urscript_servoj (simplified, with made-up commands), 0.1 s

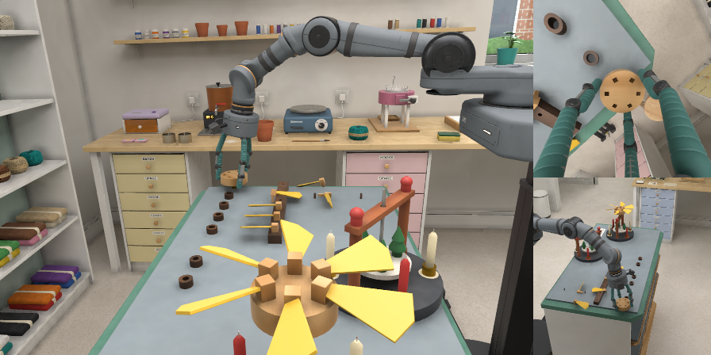R joints 5 10 73 51 -11 55 59, 748 -148 863, 17 0 -98, 98 -2 17, 79. Torso joints 822. Base. Camera 526 959 1256, 11 -94 -33, -99 -10 -4
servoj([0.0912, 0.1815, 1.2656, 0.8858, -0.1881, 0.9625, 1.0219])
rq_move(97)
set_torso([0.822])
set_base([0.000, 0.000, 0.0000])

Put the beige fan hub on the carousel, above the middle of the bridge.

servoj([0.0898, 0.1834, 1.2633, 0.8916, -0.1867, 0.9589, 1.0223])
rq_move(110)
set_base([0.000, 0.000, -0.0001])
